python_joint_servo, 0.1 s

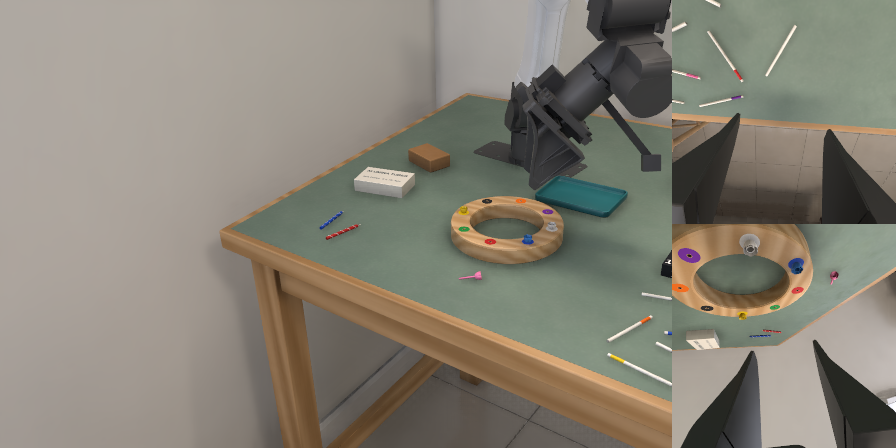R joints 51 12 97 82 135 106, 316 -125 118, 47 -55 -70, 76 65 1, 50. L joints 0 23 75 80 89 -1, 398 297 127, 3 -2 -100, 3 100 -2, 75. Camera 1073 344 535, -57 -67 -48, -73 68 -9
right.servo_j([0.894, 0.214, 1.686, 1.429, 2.355, 1.846])
right.gripper.move(0.050)
left.servo_j([0.002, 0.399, 1.315, 1.394, 1.552, -0.026])
left.gripper.move(0.075)

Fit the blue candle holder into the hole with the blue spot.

finish()
